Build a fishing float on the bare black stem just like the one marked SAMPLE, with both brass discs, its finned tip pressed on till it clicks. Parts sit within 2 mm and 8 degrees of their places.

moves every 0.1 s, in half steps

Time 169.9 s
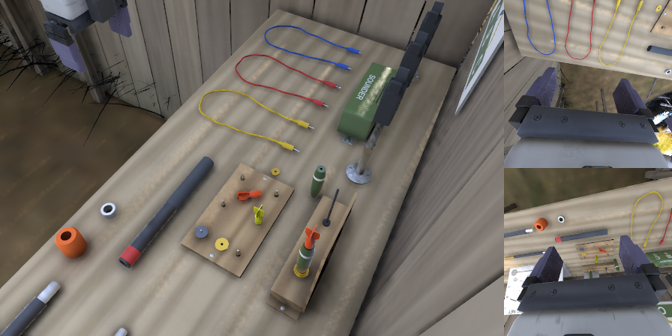C552 R441595382500600500550500587094e365562355 L519586444500600500450500413094e515553525

R500500500500500500460
R503504499512508494460 L500498496
R508512497529520485460 L501494489
R512518494551538476500 L501486479
R517520493571554467460 L503480466
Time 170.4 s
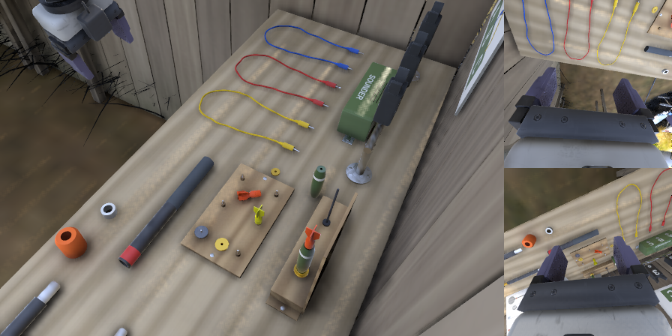C552 R443598381515595526564470571072e359568354 L519584441500600500450500413094e514552522

R521520488579564465462 L506476461
R523516484580568467500 L505476458
R522512482580568472500 L503478466
R521512479578568475500 L502486477
R520512476577568479500 L502492487
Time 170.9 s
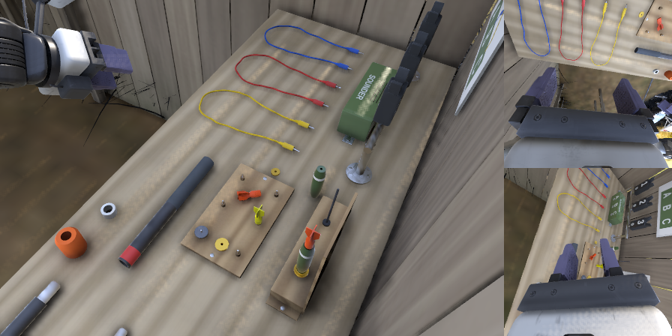C552 R450602376565551556569429485039e340583357 L520579432500600500450500413094e509550511

R519512474574568484500
R518514471571566490500
R516516470570564493500
R516520468567562499500
R514524467564560502500
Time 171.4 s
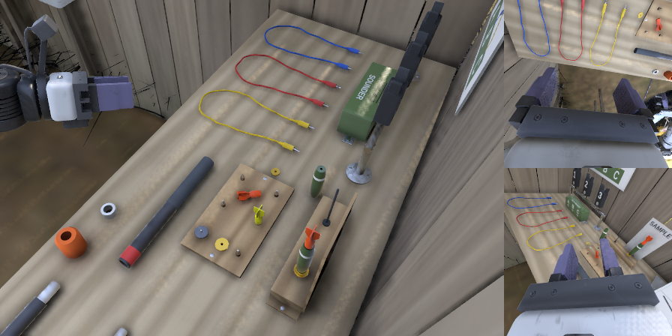C552 R454606369593519532537456418039e330588361 L520579432500600500450500413094e509550511

R514528467560560504500
R513534468557558510500
R511538468551556513500
R511544468548556516500
R508552469543558521500
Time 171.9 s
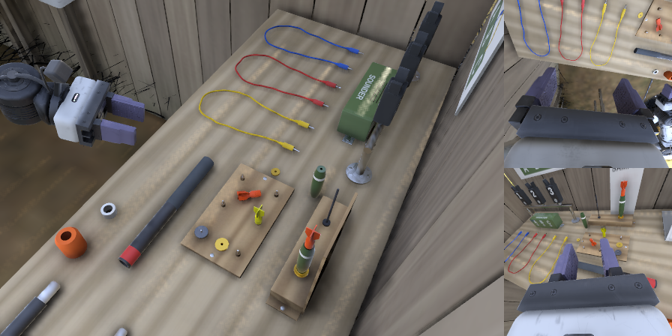C552 R457617359596525485482509402039e332589360 L520579432500600500450500413094e509550511

R508556470538556527500
R506562469532556531500e562484477 Le500500500
R506566469526556534500
R504568469517556539500
R501576470512558545500
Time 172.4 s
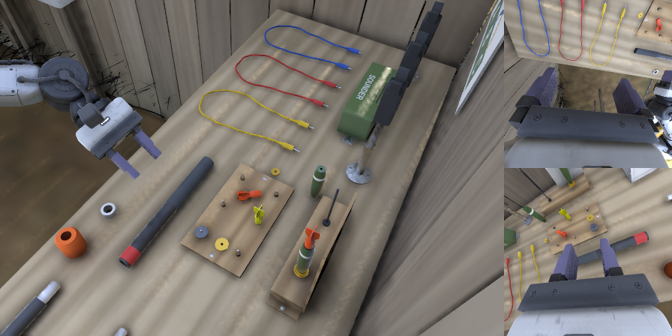C552 R458633352569556454436519426039e350586354 L520579432500600500450500413094e509550511

R501568474506552543500
R501552480501540534500
R499538488499524521500
R498534495499510511500
R498528499
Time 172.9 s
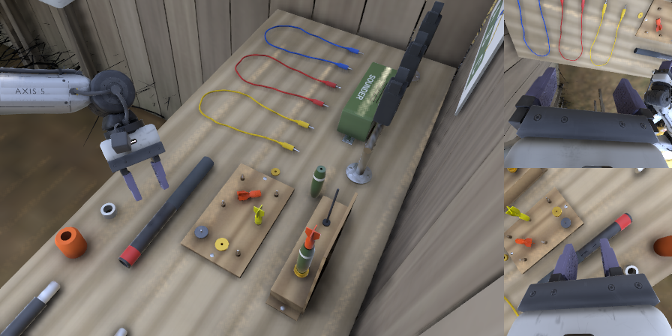C552 R458647347535571439413500450039e369585352 L520579432500600500450500413094e509550511

R500520500
R502510501
hold
hold
hold
B505500500
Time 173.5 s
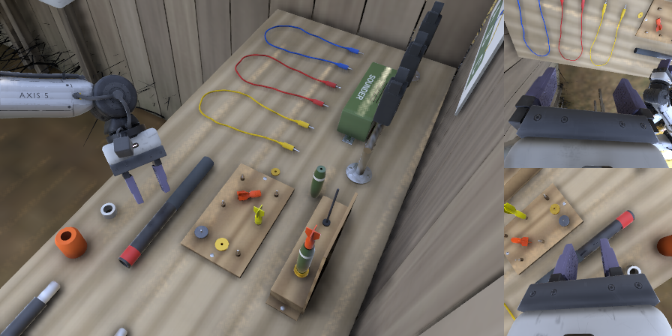C552 R458649347535571439413500450039e370586352 L520579432500600500450500413094e509550511

B517500500
B532500501
R510496494 B546500501
B554500501
L504498497 B556500501
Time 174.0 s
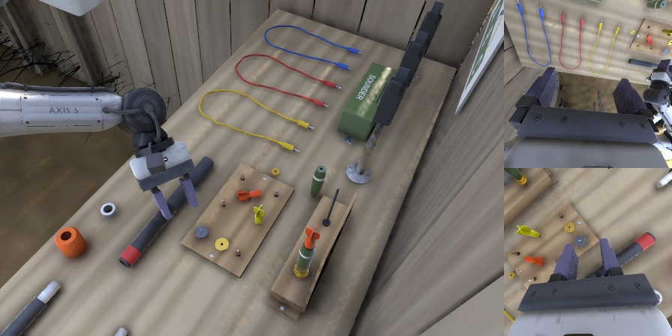C552 R475649338536571439414500450039e386586342 L536579423500600500450500413094e524550502

B552500501
B543500501
B530500501
B514500500
hold
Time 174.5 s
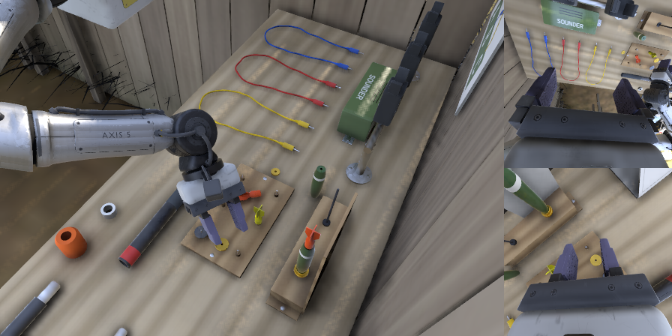C552 R494649328536571439414500449039e404586332 L555578413500600500451500413094e542550492

hold
hold
hold
hold
hold
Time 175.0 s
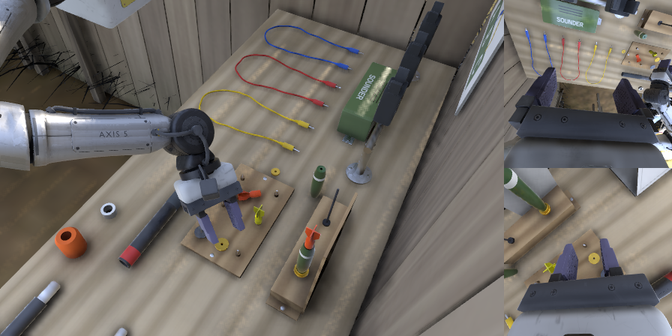C552 R492649329536571439414500449039e404586333 L554579413500600500451500413094e541550492

hold
hold
hold
R500506500
R497514501
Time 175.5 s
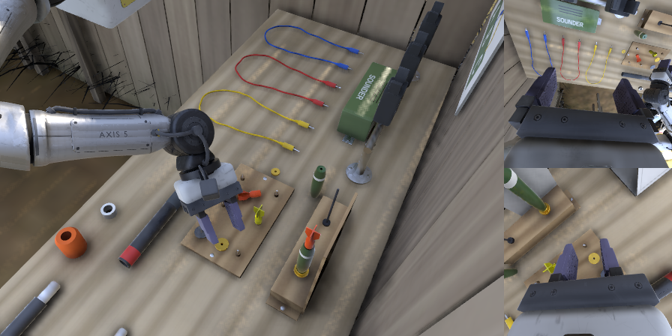C552 R492650329536571439414500449039e404586333 L554579413500600500451500413094e542550492

R496526500
R496534500
R498540499
R498540499500502500500
R499532502
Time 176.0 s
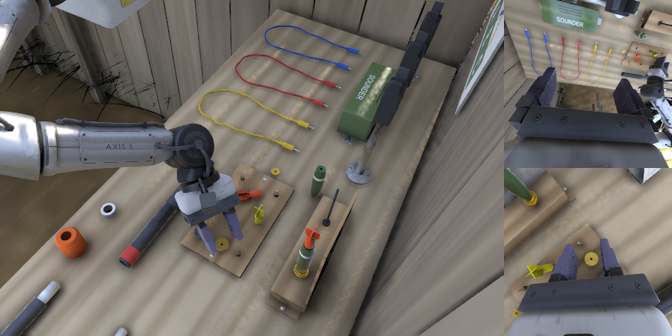C552 R492659328535571439413500450039e406590333 L554579413500600500451500413094e542550492

R499524502
R500514500
R500508500
hold
R500502500
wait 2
R500502500500500500479
hold
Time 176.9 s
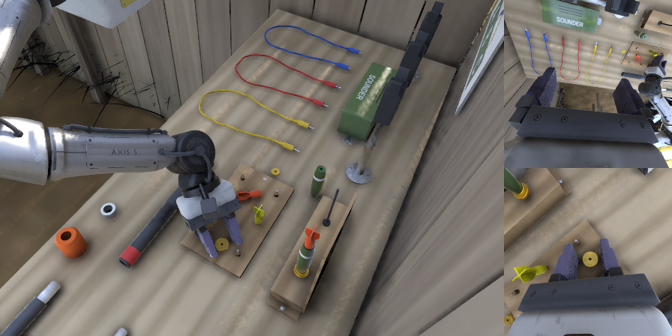C552 R491662329535571439413500450039e407591333 L554579413500600500451500413094e542550492

hold
hold
hold
hold
hold
hold
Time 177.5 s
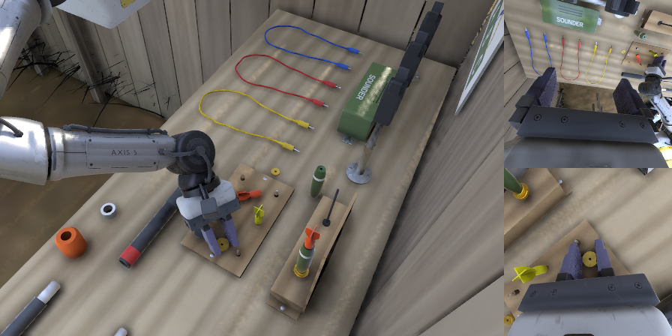C552 R491662329535571439413500450025e407591333 L554579413500600500451500413094e542550492

R500500500
R500494500500500500490
R500482500
R500468500
R500452500500498500500
R504436500
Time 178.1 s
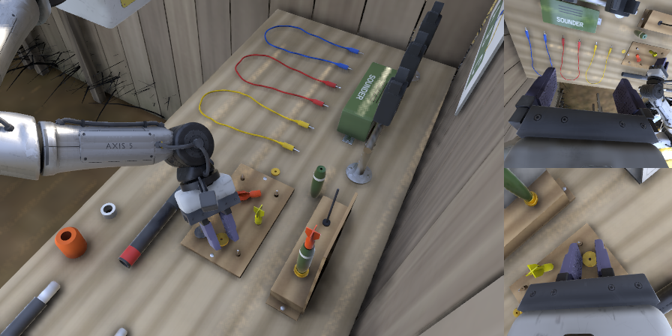C552 R491656329536571439414500450024e405589333 L554579413500600500451500413094e542550492

R516432503500494500500e493468501
R533434505500484500500
R555440511500474500500
R574448516500464500500
R591452519500456500500
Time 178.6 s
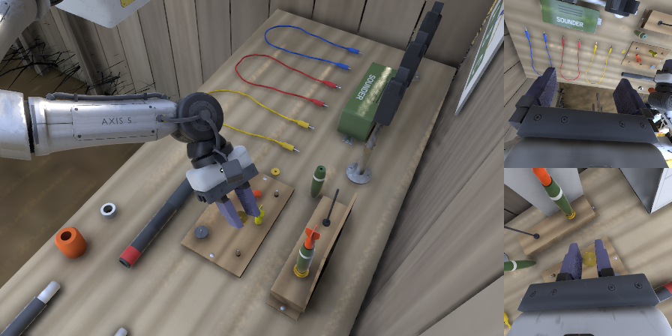C552 R503639331546571446424500435024e407582333 L554579413500600500451500413094e542550492

R599454521500452500500
R600456522500450500500
R602456523501448498500e557468510
R598458523501450498500
R588466520500456500500
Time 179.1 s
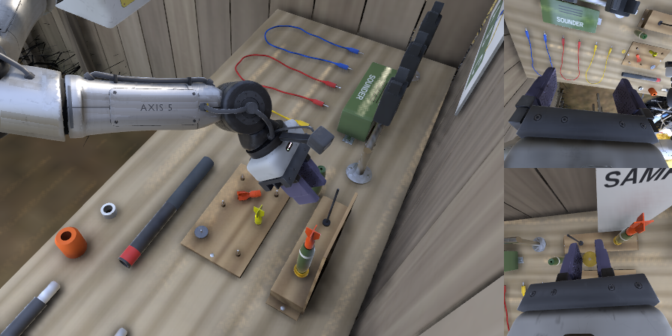C552 R530627337565571473462500408024e422574335 L554579413500600500451500413094e542550492

R572480517500464500500
R551492514500472500500
R530502508500484500500
R512510503500494500500
R504512502
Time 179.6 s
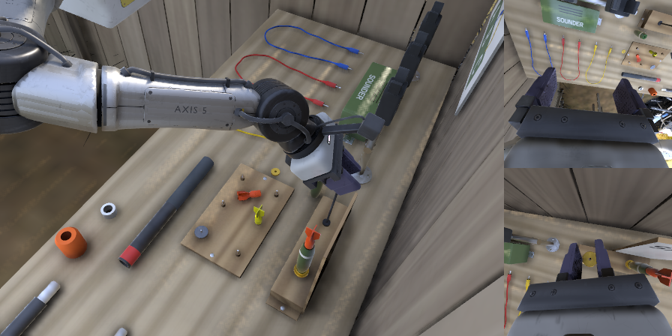C552 R542625340569571487482500402024e431573337 L554579413500600500451500413094e542550492

hold
R498504499500500500500
hold
hold
hold
R501502498
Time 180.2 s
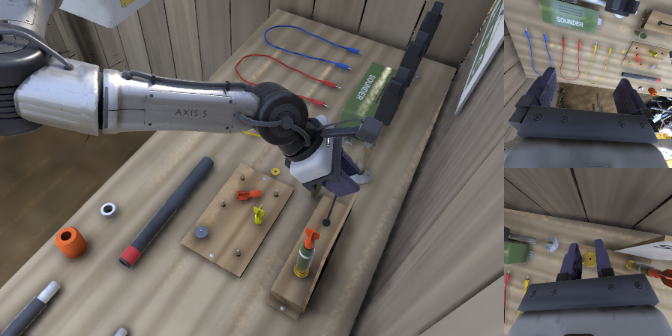C552 R542626340569571487482500402024e431573337 L554579413500600500451500413094e542550492

R501504498
R500506500
R500508500
R500508500
R500508500
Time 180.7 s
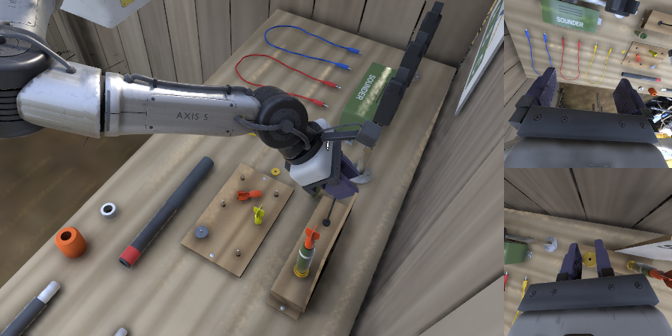C552 R542628340569571487482500402024e431574337 L554579413500600500451500413094e542550492

R500506500
R500506500
hold
hold
hold
R500508500
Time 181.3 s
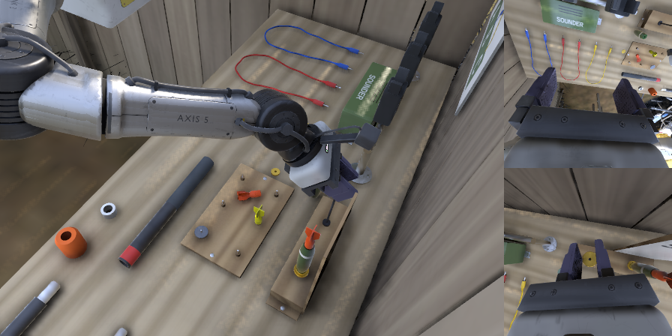C552 R542629340569571487482500402024e431575337 L554579413500600500451500413094e542550492

R500518500
R500536500
R500550500
R500564500
R500572500
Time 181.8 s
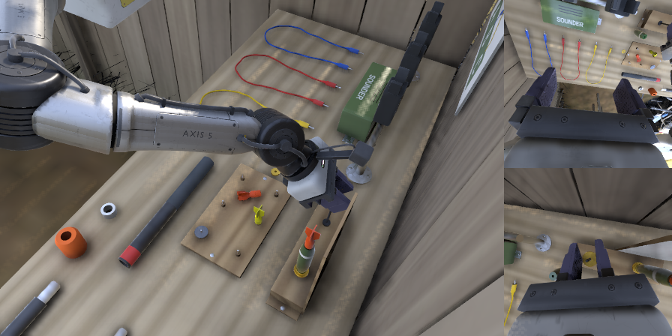C552 R542640340569571487482500402024e433580337 L554579413500600500451500413094e542550492

R500570500
R501560503
R499546502
R498532499
R499518497
